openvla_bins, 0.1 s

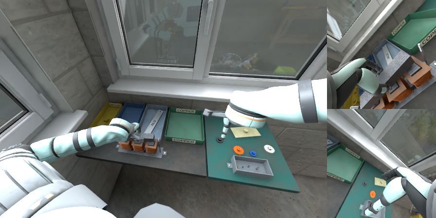R 224 61 472, 3 72 69, 49 -62 62, 81, tips 13 -10 103, 18 89 104, 3 90 105. L -131 138 665, 3 72 69, -12 69 -72, 24, tips 14 -21 104, 17 -57 105, 4 -57 105. Base. Camera 681, -3 -72 -69

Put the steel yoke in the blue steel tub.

128 128 128 128 128 128 255 128 128 128 128 128 128 128 128 128 128 117 131 127 118 118 28 128 128 128 128 128 128 128 128 128 128 128 128
